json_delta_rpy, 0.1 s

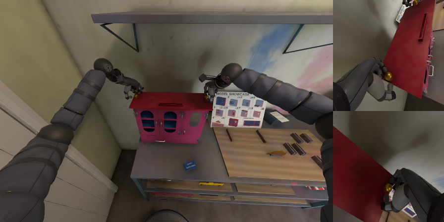R 651 -216 1193, -1 0 -100, 100 6 -1, 23, tips 17 20 107, 16 73 107, 6 44 74, -10 40 66, -22 39 59. L 660 198 1192, 0 1 -100, -72 70 1, 22, tips 16 -21 106, 17 -73 107, 6 -43 74, -10 -40 66, -22 -39 59. Base. Camera 132 3 1572, 73 2 -68, 3 -100 0

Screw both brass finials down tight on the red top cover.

{"right": {"position": {"x": 0.8, "y": 0.4, "z": -0.2}, "rotation": {"roll": 0.0, "pitch": 0.1, "yaw": 9.4}}, "left": {"position": {"x": -0.7, "y": 0.5, "z": 0.2}, "rotation": {"roll": -0.1, "pitch": 0.0, "yaw": 9.4}}}
